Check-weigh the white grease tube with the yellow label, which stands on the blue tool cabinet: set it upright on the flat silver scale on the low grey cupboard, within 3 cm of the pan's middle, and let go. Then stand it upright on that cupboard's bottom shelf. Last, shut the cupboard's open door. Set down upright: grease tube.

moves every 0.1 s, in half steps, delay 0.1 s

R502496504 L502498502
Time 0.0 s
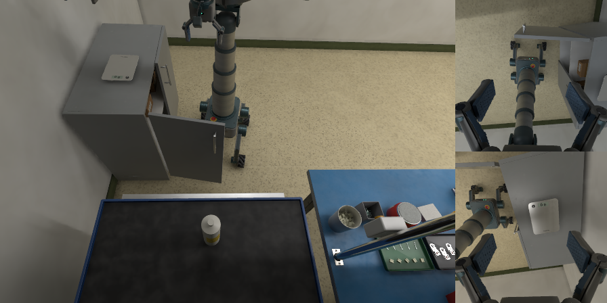C558 R370618480500600500401500512096e370574559 L486622435500600499401500512096e564580453

B501504504
B504514514
R508496499 L508496501 B508528528
B512541541
B514551551
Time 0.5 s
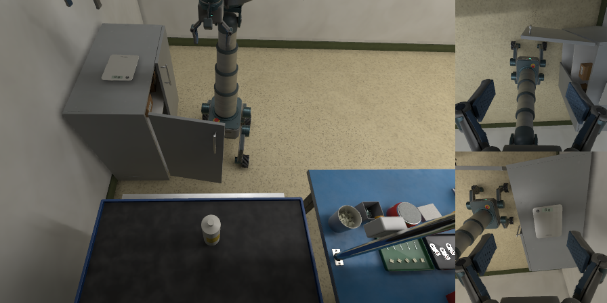C558 R375619473502600500400502508096e375574550 L493622433501600499400501508096e574580454

B516557558
B516559561
B516557559
B514551554
B512542546
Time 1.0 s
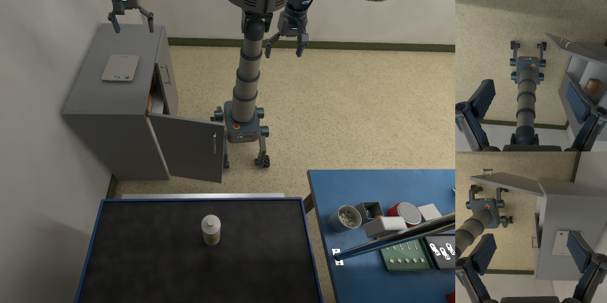C558 R435617433499600501401499484096e407573513 L558622422499600499401499485096e623580460

B509531535
B506519522
B504507511
B511502512
B525503524
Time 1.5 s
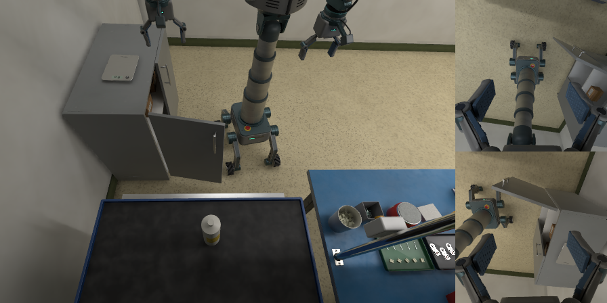C558 R457617421500600501403500475096e425575495 L580622422499600499403499475096e643580467

B540507539
B549510550
B554512554
B554511553
B547508546
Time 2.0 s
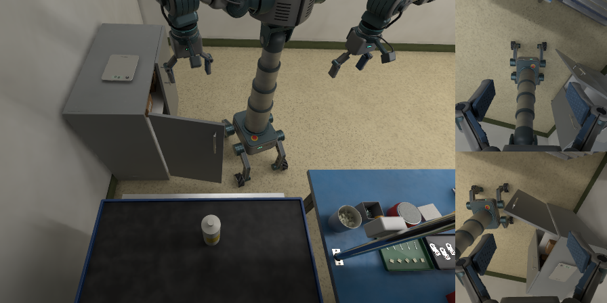C558 R485619382500600501409501459096e442574456 L607623403500600500408500460096e662580462

B535505535
B519502520
hold
hold
hold
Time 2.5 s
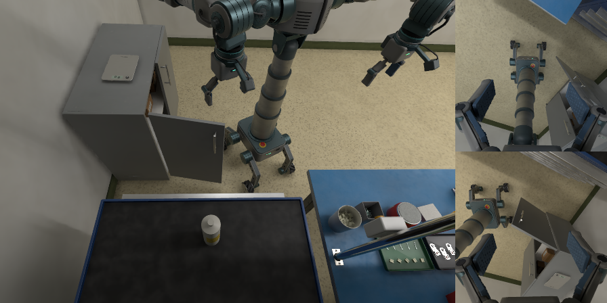C558 R505618366500600501413500451096e457575431 L625622398500600500412499452096e676580459

hold
hold
hold
hold
hold
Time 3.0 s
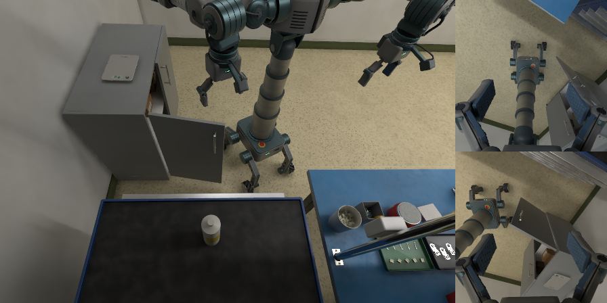C558 R503618366500600501413501452096e457574431 L623622398500600500412500452096e675580459

hold
hold
R494518478492504497500
R491538455481510493500
R487552437475514492500
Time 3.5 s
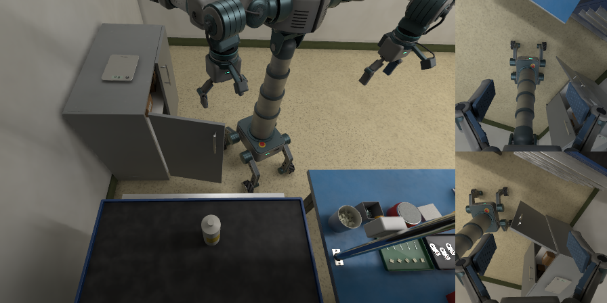C558 R503621364501600497412500453096e456575431 L623622398500600499412500452096e676580459

R485558429471516490500
R484562425467516490500
R486562423467516490500
R486562423467516490500
R486562423465516491500
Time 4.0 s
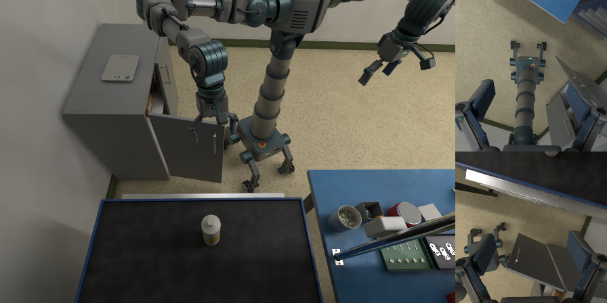C558 R499636345507596473406497465096e453588428 L623622398500600499412500452096e675580459

R486560423465516491500
R486558425467516490500
R485558429469516490500
R487552435471514490500
R490542447475512492500
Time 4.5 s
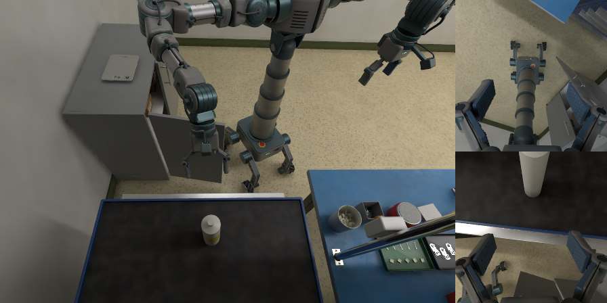C558 R495654324509584446402498480096e453598424 L623622398500600499412500452096e676580459

R491532461479510494500
R494516478488506497500
R500502496
hold
R500496504498500500500
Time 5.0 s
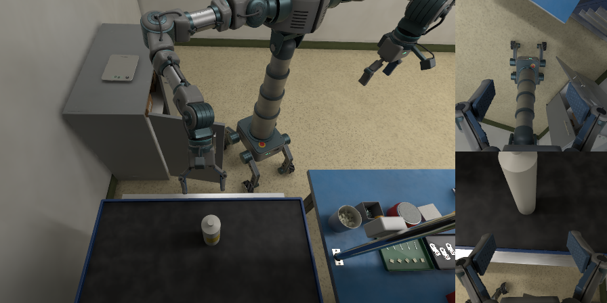C558 R493662314509575434401500487096e453606421 L623622398500600499412500452096e676580459

R500496504
hold
R502496500
R510504477
R519512452
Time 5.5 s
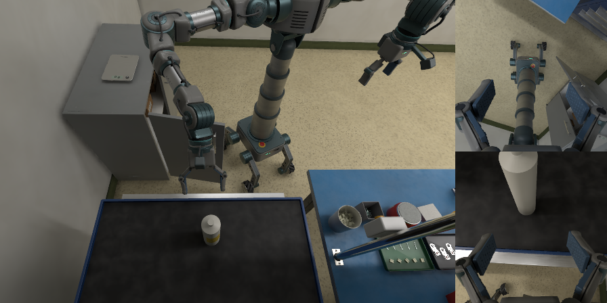C558 R493662314509575434401500487096e453606421 L623622398500600499412500452096e676580459

R521520434
R522520422
R523514426
R517508437
R513502453
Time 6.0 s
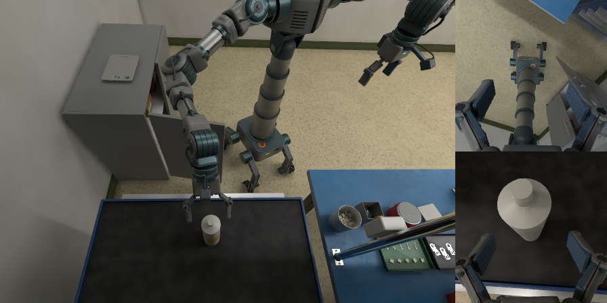C558 R499667294509575434401501487096e468632408 L623622398500600499412500452096e676580459

R510500467498502500460
R503498484498502500460
R500496496498502500460
R500494500498500500463
hold
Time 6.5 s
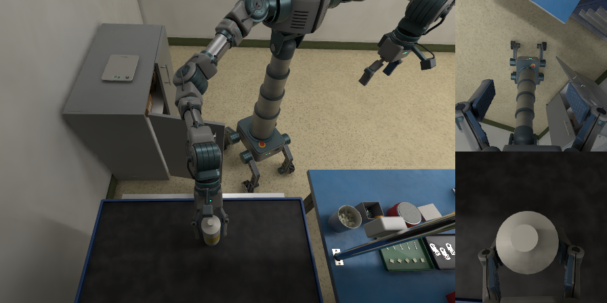C558 R500667287509574434401500488050e477635402 L623622398500600499412500452096e676580459

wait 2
R500496504500500500494
R500492506
R499466514
R494434529500502502500
R482422552500510502500
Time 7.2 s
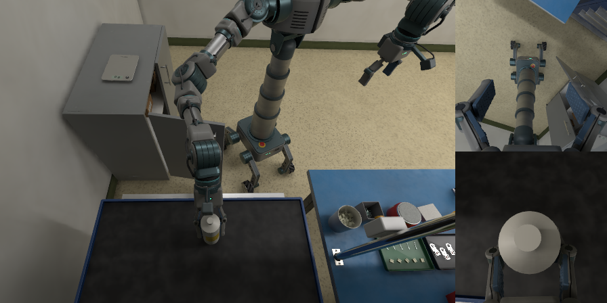C558 R500665287509574434401500487048e476635402 L623622398500600499412500452096e676580459

R467428573500520500500
R452452588500528500500
R445478596500534500500
R447500598500536500500
R453510598502538500500
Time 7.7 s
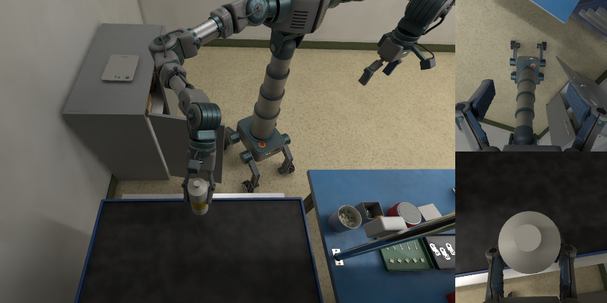C558 R489652309492574433401499511048e458620415 L623622398500600499412500452096e676580459

R461524597502538498500e479394542
R467536597502538498500
R473550594500538500500
R479558594502540502500
R481564592502540500500
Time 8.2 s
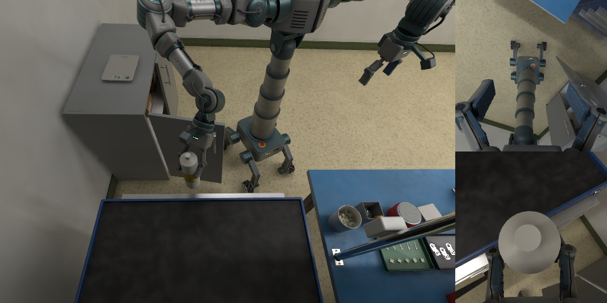C558 R480663334470574440410500544048e452593427 L623622398500600499412500452096e676580459

R483566590500538500500
R484562587500536500500
R486558583500534500500
R489548569502530500500
R492534553502524500500
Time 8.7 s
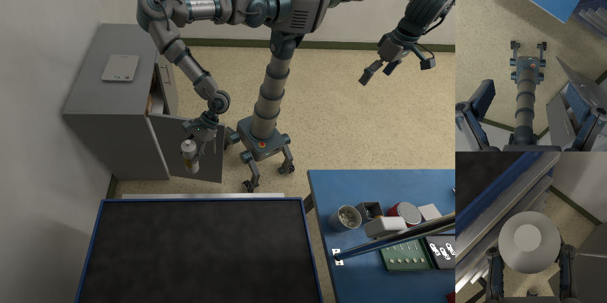C558 R476680356452574453430500571048e452594427 L623622398500600499412500452096e676580459

R496516530
R499504514500504500500
hold
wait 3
R502492504
hold
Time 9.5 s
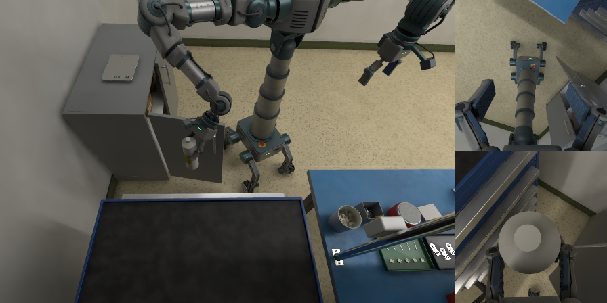C558 R475684361449575458436500577048e452597426 L623622398500600499412500452096e676580459

R502492504
hold
hold
hold
B496501495
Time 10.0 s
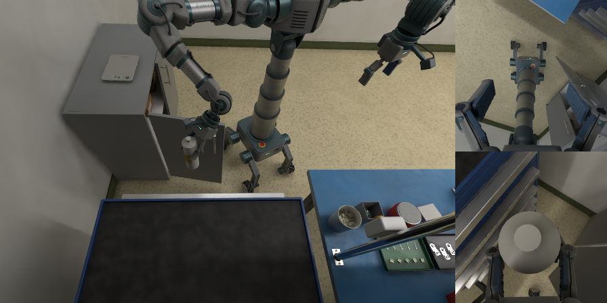C558 R476684361449575458436500577048e452597426 L623622398500600499412500452096e676580459

B488503484
B478506471
B469509457
B460512445
B453514436
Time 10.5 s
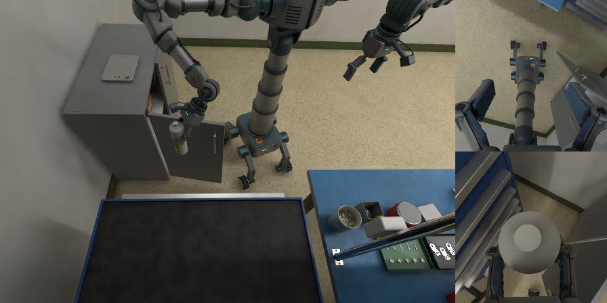C558 R459684383445575463444499583048e444596445 L610622404500600500408500461096e670580460

B449515431
B447516427
B447516426
R506494502500500502500 B449516429
B453514435
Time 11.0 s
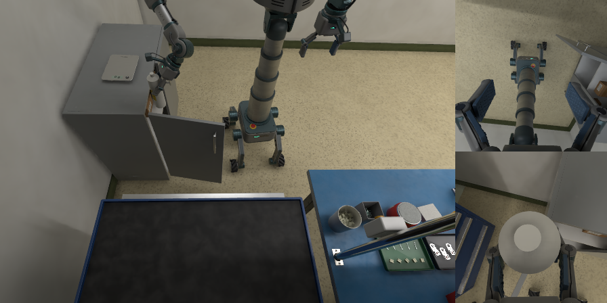C558 R428684447437575479468500595048e430596509 L579622428500600499401500487096e653580464

B458512443
B466509453
B476506466
B486503480
hold
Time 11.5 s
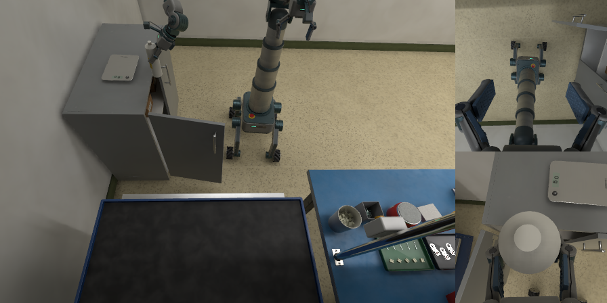C558 R418683493434574490485500599048e431597558 L563622448500600499400500505096e640580471

hold
R500498500
hold
hold
hold
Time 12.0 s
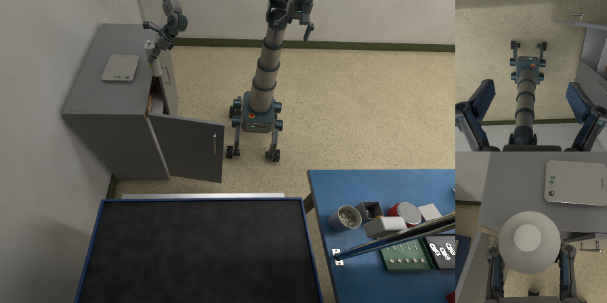C558 R417684493434574491486499599048e431597561 L562622447500600500400500505096e638580471

hold
hold
hold
hold
R477498518
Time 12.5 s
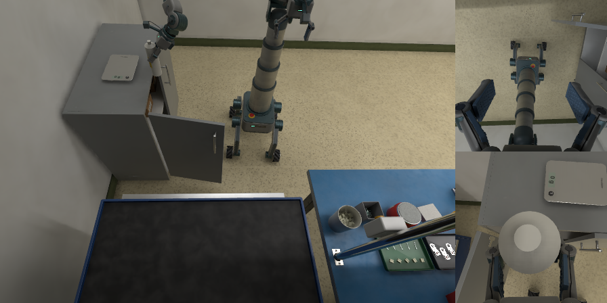C558 R417684493434574491486499599048e431597561 L562622447500600499400500505096e639580471

R450500534
R429502543
R420504550
R414504555
R412502555
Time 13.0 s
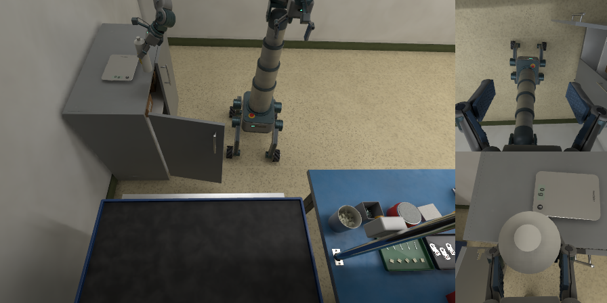C558 R401686503434575491486499599048e433588564 L562622447500600499400500505096e639580471

R414502553
R414504553498498500500
R414504555
R416506554
R420514552
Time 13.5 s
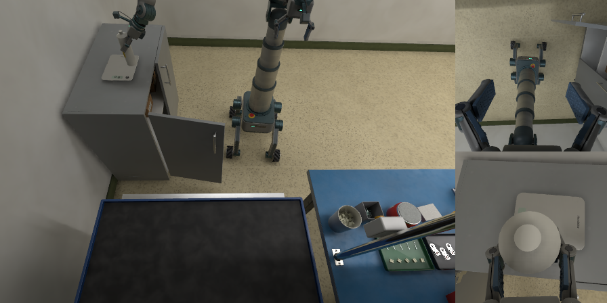C558 R379688516434575489485500599048e435583567 L562622447500600499400500505096e639580471

R423522548
R435526541500500502500
R448528534
R462524525
R475520518
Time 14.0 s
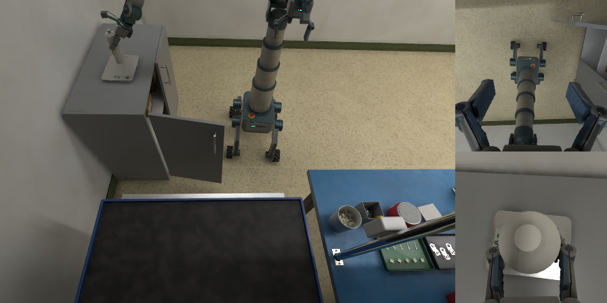C558 R359696528434575489484500599048e433590566 L562622447500600499400500505096e639580471

R491510511
hold
hold
hold
hold
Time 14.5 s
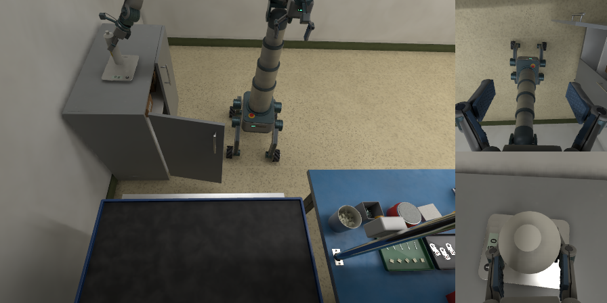C558 R355699530434574490485500599048e432594565 L562622447500600499400500505096e639580471

R504500502
R504504502
R504506504
R502504504
R502504504
R504504502
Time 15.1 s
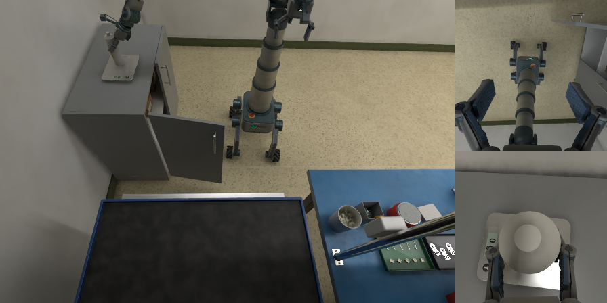C558 R355701530434574490485500599048e431596565 L562622447500600499400500505096e639580471

R504506502
R504506504
R504504504
R504504502
R502504502
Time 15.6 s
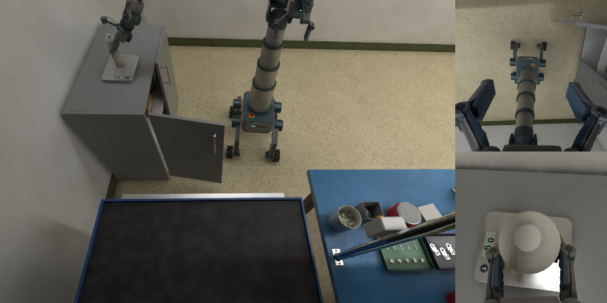C558 R355704530434574490485500599048e431598564 L562622447500600499400500505096e639580471

R504494504
hold
hold
R502496502
hold
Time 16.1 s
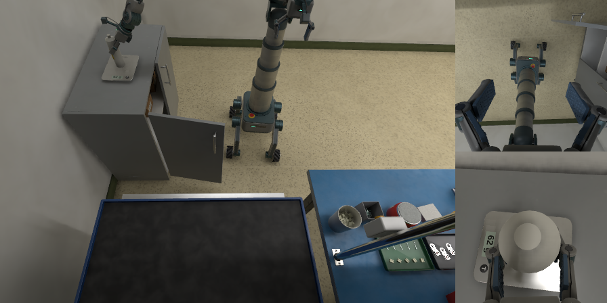C558 R355704530434574490485500599048e431598564 L562622447500600499400500505096e639580471

hold
R504496504500500500540
R504496504500500500540
R504496504500500500540
R502496502500500500537
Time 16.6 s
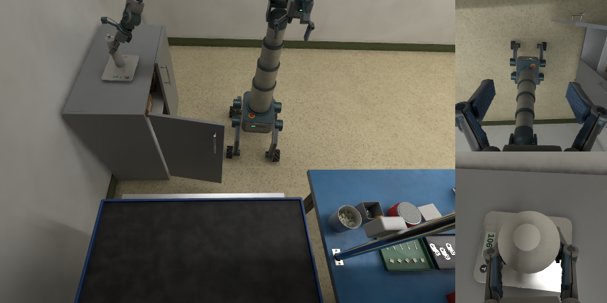C558 R355704530434574490485500599059e431598564 L562622447500600499400500505096e639580471

R502496502
hold
R506496504
R525490506500500502500
R547482511498500504500
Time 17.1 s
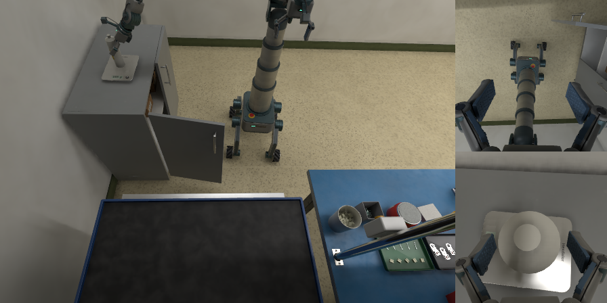C558 R355704530434575490485500599096e431598564 L562622447500600499400500505096e639580471

R561476513498500506500
R565476513498500506500
R555480512500502506500
R543484509500502504500
R525490506
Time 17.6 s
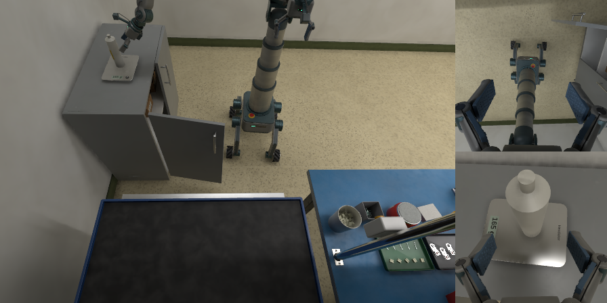C558 R369699533430571489485500599096e433590570 L562622447500600499400500505096e639580471

R510496503
hold
hold
hold
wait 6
R476504498
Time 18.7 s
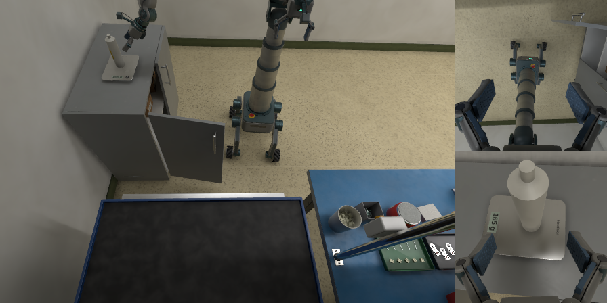C558 R372698533430571490485500599096e434589570 L562622447500600499400500505096e639580471

R447512494
R437516491
R439514491
R449510494
R464506497498500500460
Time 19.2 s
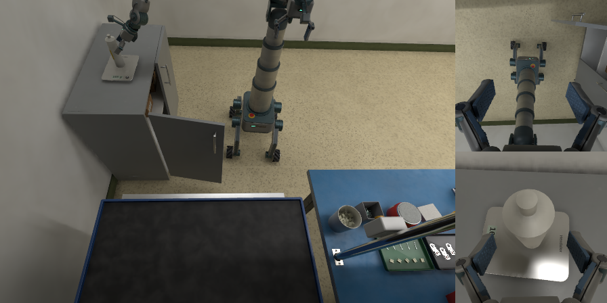C558 R361702531430571490485500599096e432596567 L562622447500600499400500505096e639580471

R482502497498500500460
R496496500500500502460
R502494502500500502460
R502496502500500500477
hold
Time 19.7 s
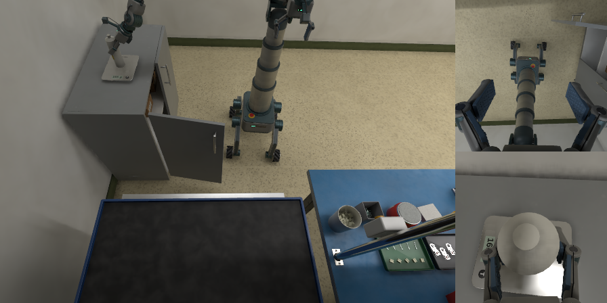C558 R354704530430571490485500599048e431599565 L562622447500600499400500505096e639580471

hold
R504496502500500500495
hold
hold
hold
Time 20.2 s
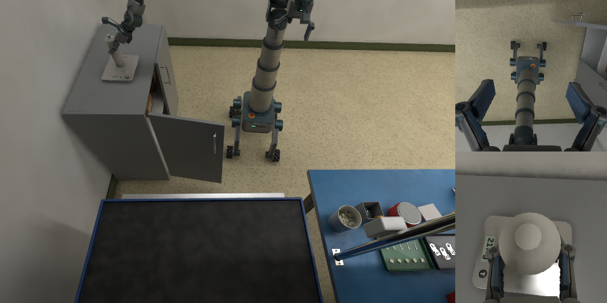C558 R354704530430571490485500599048e431599565 L562622447500600499400500505096e639580471

R514466503
R532438504
R560434498
R589450487498502500500
R605472480
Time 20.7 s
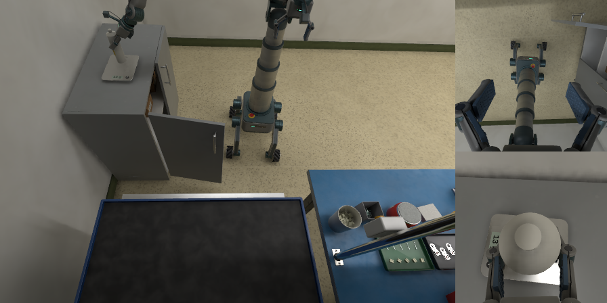C558 R360695530430571490485500599048e433590568 L562622447500600499400500505096e639580471

R609490478500504500500
R610500476500504500500
R610502476500504500500
R612502476500504500500
R612502476
